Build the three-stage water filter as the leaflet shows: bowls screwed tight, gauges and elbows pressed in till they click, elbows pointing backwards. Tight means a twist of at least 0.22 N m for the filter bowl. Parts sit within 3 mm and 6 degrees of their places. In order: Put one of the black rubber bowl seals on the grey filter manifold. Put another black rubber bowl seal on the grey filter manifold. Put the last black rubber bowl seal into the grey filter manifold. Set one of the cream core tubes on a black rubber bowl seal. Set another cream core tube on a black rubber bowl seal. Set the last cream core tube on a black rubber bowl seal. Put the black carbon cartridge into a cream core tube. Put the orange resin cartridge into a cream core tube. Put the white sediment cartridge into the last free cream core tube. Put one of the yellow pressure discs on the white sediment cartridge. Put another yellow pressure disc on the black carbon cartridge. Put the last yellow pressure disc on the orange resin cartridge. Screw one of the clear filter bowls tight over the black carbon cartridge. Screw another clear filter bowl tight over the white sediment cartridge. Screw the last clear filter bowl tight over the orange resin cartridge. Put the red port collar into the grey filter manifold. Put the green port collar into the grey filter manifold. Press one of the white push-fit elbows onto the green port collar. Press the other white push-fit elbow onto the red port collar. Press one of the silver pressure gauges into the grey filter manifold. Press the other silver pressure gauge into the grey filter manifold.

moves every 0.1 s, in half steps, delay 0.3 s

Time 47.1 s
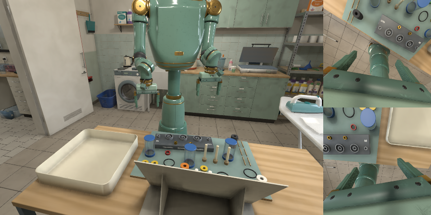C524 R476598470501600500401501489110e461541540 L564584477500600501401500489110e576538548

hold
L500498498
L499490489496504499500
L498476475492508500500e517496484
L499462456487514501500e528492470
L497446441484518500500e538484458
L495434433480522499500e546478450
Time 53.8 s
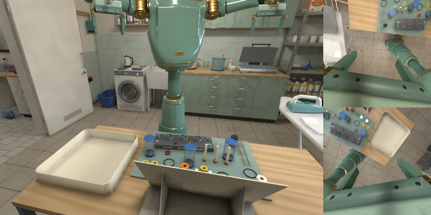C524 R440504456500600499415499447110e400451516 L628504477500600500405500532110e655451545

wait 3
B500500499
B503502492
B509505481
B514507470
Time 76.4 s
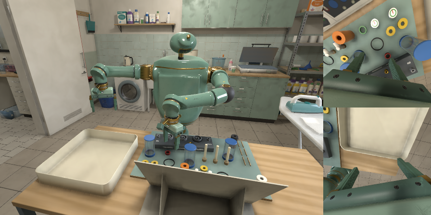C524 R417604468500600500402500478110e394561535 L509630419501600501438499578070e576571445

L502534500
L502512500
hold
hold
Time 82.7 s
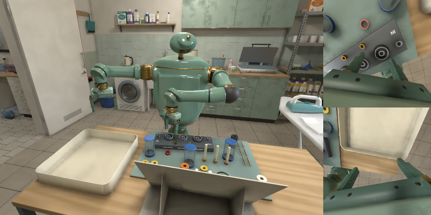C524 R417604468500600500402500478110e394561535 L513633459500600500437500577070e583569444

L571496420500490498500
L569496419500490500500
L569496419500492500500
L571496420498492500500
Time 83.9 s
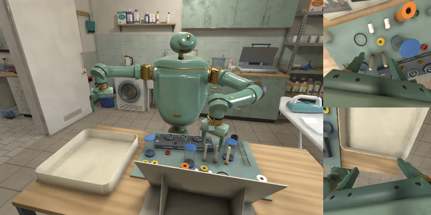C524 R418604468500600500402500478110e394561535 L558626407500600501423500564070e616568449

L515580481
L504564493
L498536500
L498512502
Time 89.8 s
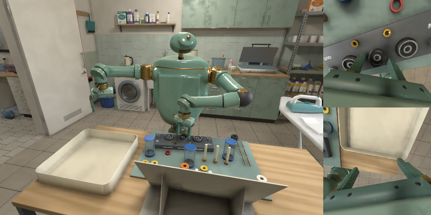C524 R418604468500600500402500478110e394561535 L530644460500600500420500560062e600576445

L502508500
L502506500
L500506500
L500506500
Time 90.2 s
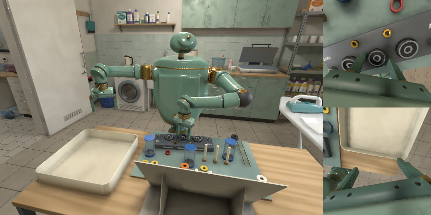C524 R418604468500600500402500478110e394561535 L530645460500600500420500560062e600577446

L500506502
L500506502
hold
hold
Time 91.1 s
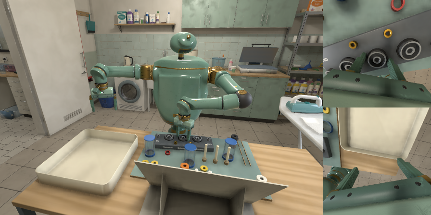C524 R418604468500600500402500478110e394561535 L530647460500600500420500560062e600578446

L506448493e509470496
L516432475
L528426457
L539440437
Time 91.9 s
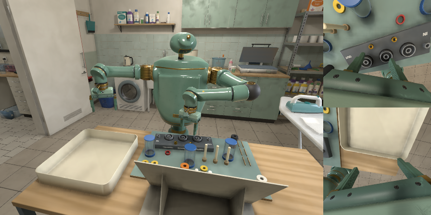C524 R418604468500600500402500478110e394561535 L537630449500600500420500560068e608568446

L550480417
L542484432
L531488452
L516492473
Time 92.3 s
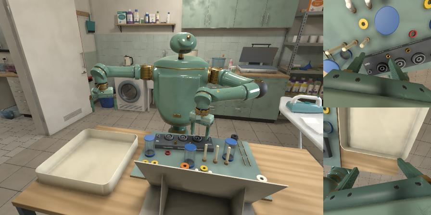C524 R418604468500600500402500478110e394561535 L548626430500600501420499560068e617566449

hold
L500500500
hold
L500504502500500500460
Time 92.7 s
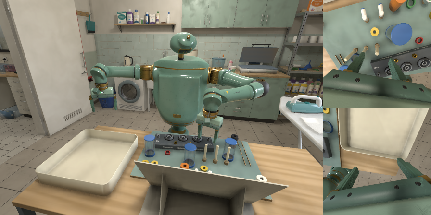C524 R418604468500600500402500478110e394561535 L554623421500600501420500560068e620565450

L500524502
L500548500
L500564500
L500568500
L500558502
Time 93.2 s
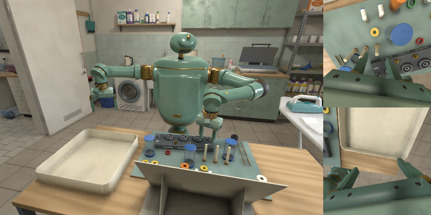C524 R418604468500600500402500478110e394561535 L553626421500600500420500560035e620566450

L500540502
L500520502
hold
hold
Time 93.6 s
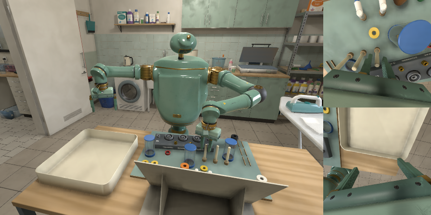C524 R418604468500600500402500478110e394561535 L553640421500600501420500560028e619574450

hold
hold
L500500500500500500480
hold
hold
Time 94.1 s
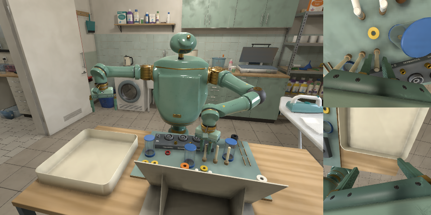C524 R418604468500600500402500478110e394561535 L553642421500600500420500560028e619576450

hold
L500494502
L500472502500500500496
L497450505500500500504
R500498502 L471452530
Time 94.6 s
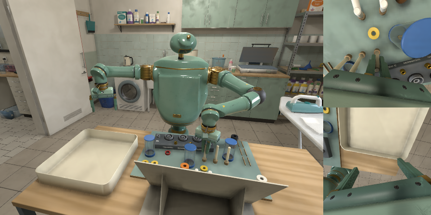C524 R418604468500600500402500478110e394561535 L553642421500600500420500560011e619576450

L442466557
L426476572e453488483
L422480573500500500500
L422482575
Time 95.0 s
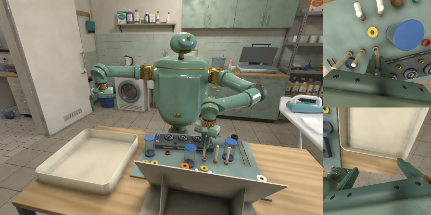C524 R418604468500600500402500478110e394561535 L551634424500600500420500560011e618571450

L424482573
L424480573
L424480575
L424482575
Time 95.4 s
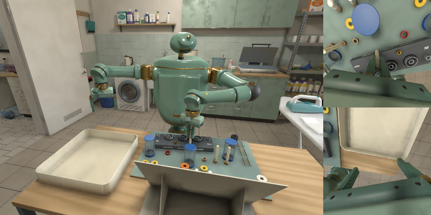C524 R417604468500600500402500478110e394561535 L534630439500600500420501560011e606568446

L426484572
L445500551e442502503
L466516531
L487516513
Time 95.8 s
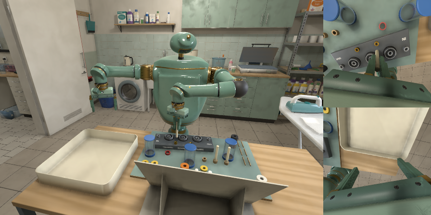C524 R418604468500600500402500478110e394561535 L517626455501600500420501560011e588562444

hold
hold
hold
L500510500
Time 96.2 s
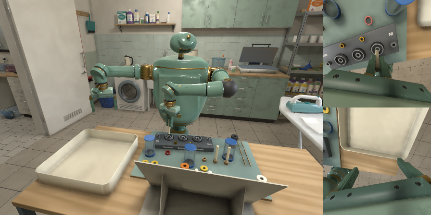C524 R417604468500600500402500478110e394561535 L509628463500600500420500560011e578563445

L498522500
L498524500
L500518500
L502518500
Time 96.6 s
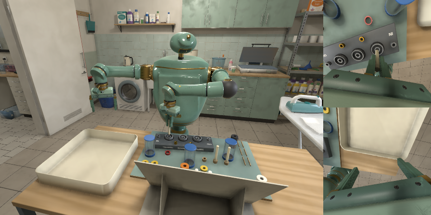C524 R417604468500600500402500478110e394561535 L509628463500600500420500560011e578564445

L500520502
L500512500
hold
hold
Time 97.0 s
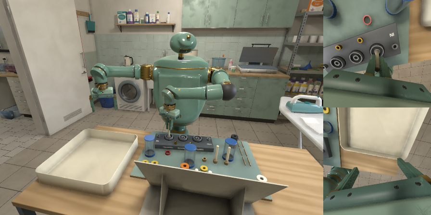C524 R417604468500600500402500478110e394561535 L509633463500600500420500560011e578568445

hold
L500506500500500500517
hold
hold
hold
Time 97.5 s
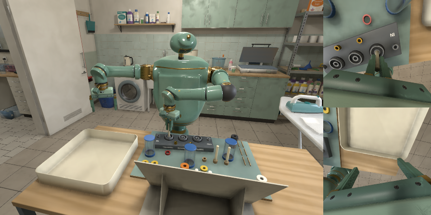C524 R418604468500600500402500478110e394561535 L509634463500600500420500560011e578568445

L502482502
L502454502
L500426500
L502404498e508432502
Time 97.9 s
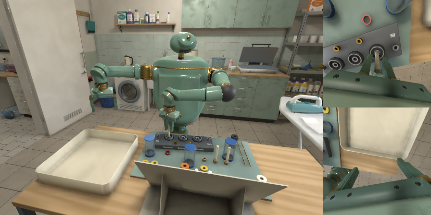C524 R417604468500600500402500478110e394561535 L509635463500600500420500560028e578569445

L516400491e518434504
L536408475502500498500e542442503
L559438458505500497500e561466502
L576478443505500495500e578496499
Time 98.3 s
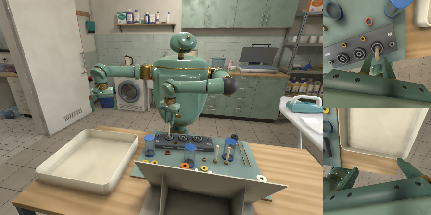C524 R417604468500600500402500478110e394561535 L509620463500600500420500560028e579558445

L586510435508500494500
L587524433508500494500
L589530434506500493500
L588530436505500495500
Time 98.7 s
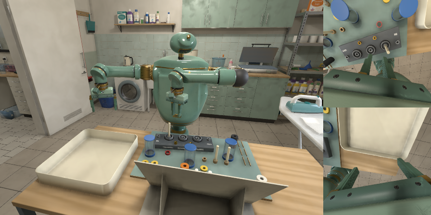C524 R417604468500600500402500478110e394561535 L520607454501600502420500560028e591551445

L588530436505500495500
L586530435505500495500e556532515
L585530433506500493500e544534512
L584530435506500493500e538526513
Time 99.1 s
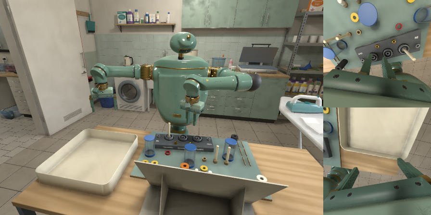C524 R417604468500600500402500478110e394561535 L539613440505600508420499560028e608557447

L579528442503500495500
L564520453501500496500
L542514470
L518506486500500498500
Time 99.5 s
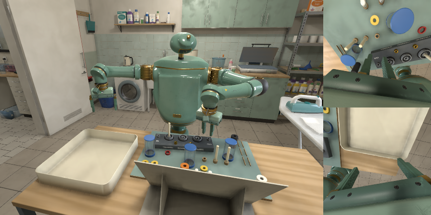C524 R418604468500600500402500478110e394561535 L558620426509599513420499560028e619563450

hold
hold
hold
hold
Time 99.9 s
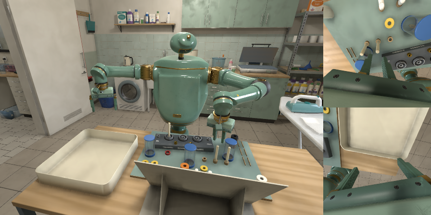C524 R418604468500600500402500478110e394561535 L567623418510599514420500560028e622565451

L500524502
L500550502
L502566502
L500568502
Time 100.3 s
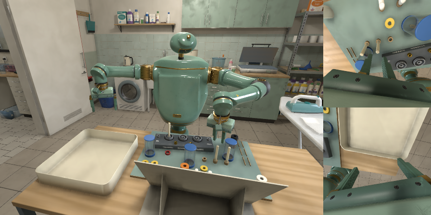C524 R418604468500600500402500478110e394561535 L567623418511598514420500560028e622565451

L500556502
L500540500
L500520500
hold
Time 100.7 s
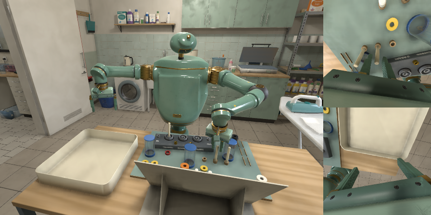C524 R418604468500600500402500478110e394561535 L567638419511598514420500560028e621573451

hold
hold
hold
L500498500500498500479
hold
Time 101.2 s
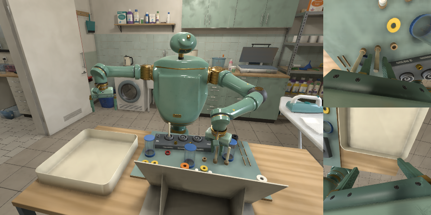C524 R418604468500600500402500478110e394561535 L567642419511598514420500560028e621576451

hold
hold
L502496502
L502474502
L499450504500500500504
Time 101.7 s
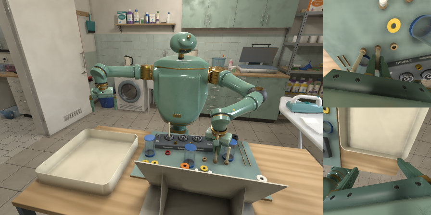C524 R418604468500600500402500478110e394561535 L567642419511598514420500559011e621576451

L494430517
L488420534
L479442559
L469470581
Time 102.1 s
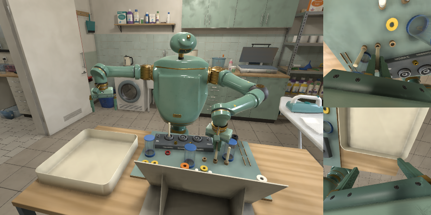C524 R418604468500600500402500478110e394561535 L567634419510599514419500559011e621573451

L465494593
L464506596
L462512596
L462514594e477510491
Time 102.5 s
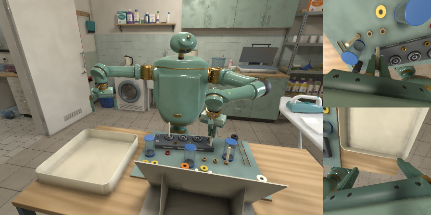C524 R418604468500600500402500478110e394561535 L561624433511599513419501559011e623564452

L470512577
L479508559
L489504532
L495502511
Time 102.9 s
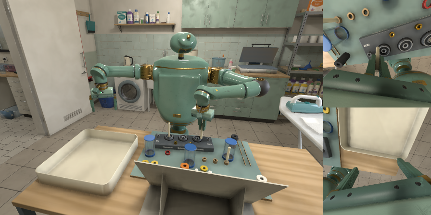C524 R417604468500600500402500478110e394561535 L554626451511599513419501559011e620564450

hold
hold
L500510500
L498522500
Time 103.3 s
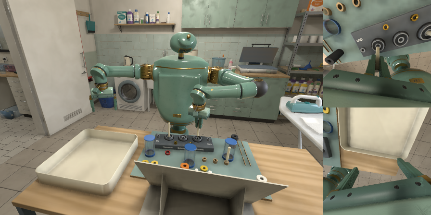C524 R417604468500600500402500478110e394561535 L551627459511598514419500559011e618565449

L500524500
L500520500
L500518502
L500520500
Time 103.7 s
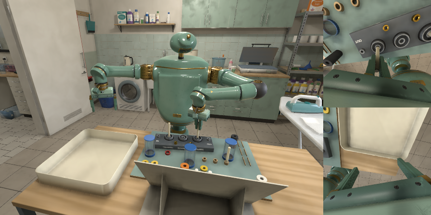C524 R417604468500600500402500478110e394561535 L551630458511598514419500559011e617567449

L500512500
hold
hold
L502508500500502502517
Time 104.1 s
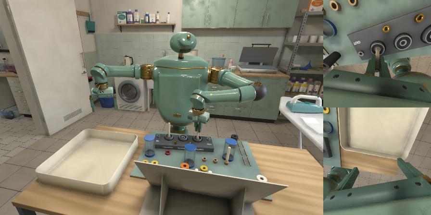C524 R418604468500600500402500478110e394560535 L551633458511598514419500559011e617569449

hold
hold
hold
L500494502
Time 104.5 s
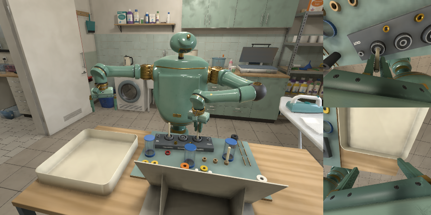C524 R417604468500600500402500478110e394561535 L551634458510598514420500560028e617569449

L500474500
L500450500
L502426498
L506410493
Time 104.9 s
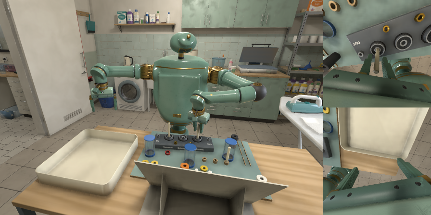C524 R418604468500600500402500478110e394561535 L551634459510598514420500560028e617570449

L518414473498500502500e520446513
L534432450495500503500e539472519
L548466433495500503500e546494523
L555494422493500505500e544514522
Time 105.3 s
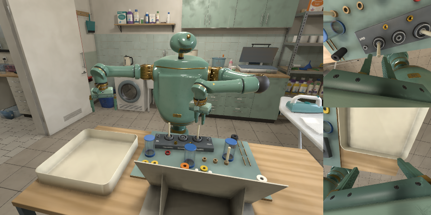C524 R417604468500600500402500478110e394561535 L552617457510599513420500560028e619559450

L556508416491500504500
L558516415493500505500
L556514414492500506500
L558516417490500506500
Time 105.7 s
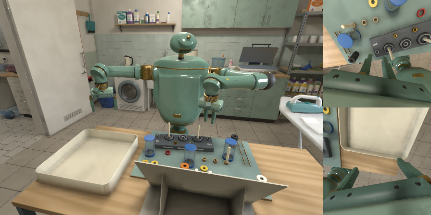C524 R418604468500600500402500478110e394561535 L561611444507599509420500560028e628557455

L555522418491498504500
L550530425491498504500
L531540452493500503500
L514546483
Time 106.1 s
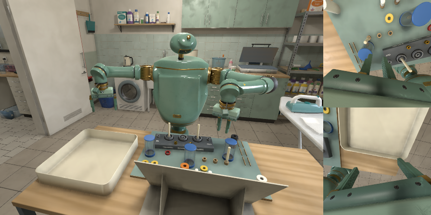C524 R418604468500600500402500478110e394561535 L575615424501600503420499560028e635563459

L503530497
L500510500
hold
hold
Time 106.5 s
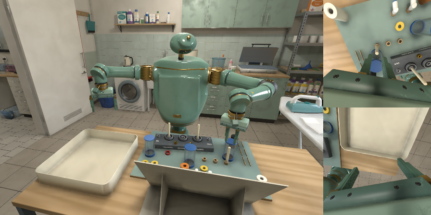C524 R418604468500600500402500478110e394561535 L580623415500600501420500560028e637568460

L502524500
L502550500
L500564500
L500568500
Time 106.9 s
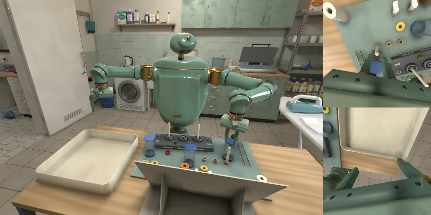C524 R418604468500600500402500478110e394561535 L580624415500600500420500559028e637569460

L500558500
L500540502
L500520502
hold
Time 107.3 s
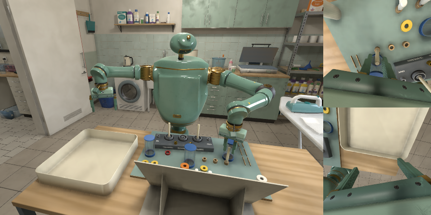C524 R418604468500600500402500478110e394561535 L581638415500600500420500560028e636575460

hold
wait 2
L500498500500500500479
hold
hold
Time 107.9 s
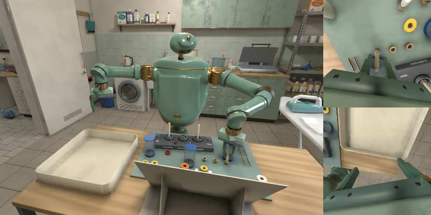C524 R418604468500600500402500478110e394561535 L580642415500600500420500560028e636578461

hold
L500494502
L500472502
L500446502500500500504
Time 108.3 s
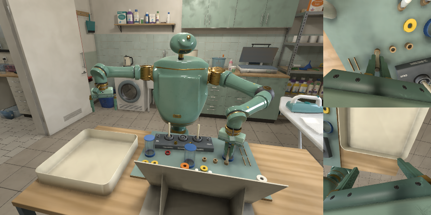C524 R418604468500600500402500478110e394561535 L580642415500600500420500560011e636578460

L492420510
L478410524
L455426543
L435452559
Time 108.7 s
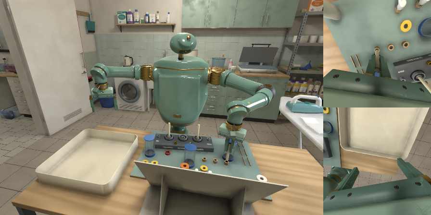C524 R418604468500600500402500478110e394561535 L580634415500600500420500560011e637575460

L425482567
L420504572
L420514572
L420516574
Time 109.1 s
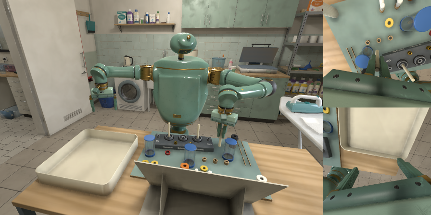C524 R418604468500600500402500478110e394561535 L569620425500600499420501560011e635567458

L420516572
L420516574
L422516573
L423516571e423508477
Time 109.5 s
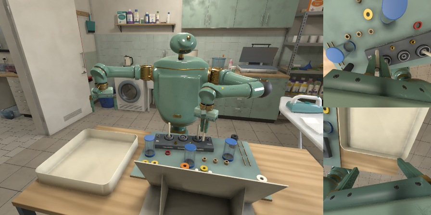C524 R418604468500600500402500478110e394561535 L552623441501600500420501559011e625566452

L435512559e428510484
L453508545
L474506525500500502500
hold
